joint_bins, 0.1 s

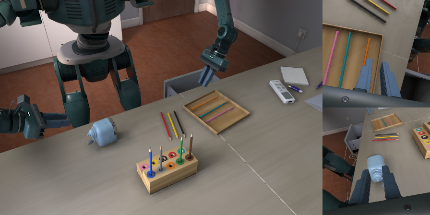R joints 52 61 -68 89 -40 70 -93, 427 -191 172, -15 90 -42, 99 16 -1, 22. L joints 76 91 -104 110 111 -51 105, 342 362 101, 11 -47 -87, -98 -19 -2, 16. Torso joints 401. Base. Camera 1124 -171 762, -70 31 -65, 40 92 0

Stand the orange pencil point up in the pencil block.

128 128 128 128 128 128 128 51 128 128 128 127 128 129 127 37 128 128 128 128
